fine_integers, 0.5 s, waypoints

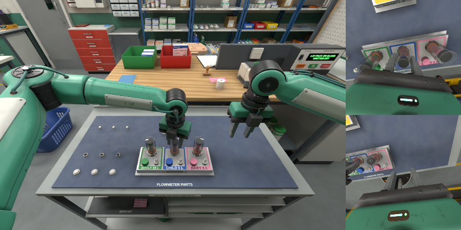R 457 -232 203, -2 1 -100, -1 -100 -1, 42. L 489 -9 107, 0 0 -100, -35 -94 0, 39. Base. Head 0 41. Camera 141 -1 569, 75 0 -66, 0 -100 0
45714,-23232,20328,-31348,132,272,4187,48864,-876,10701,-30914,5576,-70,3921,0,0,0,14,7170

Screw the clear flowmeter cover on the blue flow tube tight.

45671,-23245,20339,-31350,132,265,4187,48660,-984,10692,-25273,18632,-157,3339,-2,1,1,14,7170
